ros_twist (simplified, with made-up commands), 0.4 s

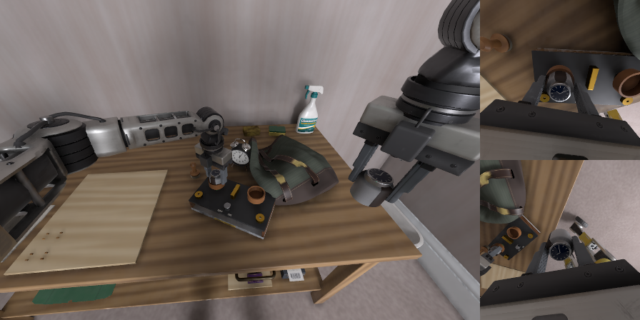R 343 -165 1109, 0 1 -100, -64 -76 0, 46. L 515 166 892, -1 0 -100, -41 -91 0, 55. Base. Head 10 40. Camera 124 15 1313, 75 13 -64, 17 -99 0

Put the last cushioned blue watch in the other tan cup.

right_twist: {linear: {x: 0.000, y: 0.000, z: 0.000}, angular: {x: 0.00, y: 0.00, z: 0.00}}
right_gripper: {position: 0.042}
left_twist: {linear: {x: -0.015, y: 0.000, z: 0.063}, angular: {x: 0.00, y: 0.00, z: 0.00}}
left_gripper: {position: 0.055}
cmd_vel: {linear: {x: 0.000, y: 0.000}, angular: {z: 0.000}}
head: {pan: 0.00, tilt: 0.00}
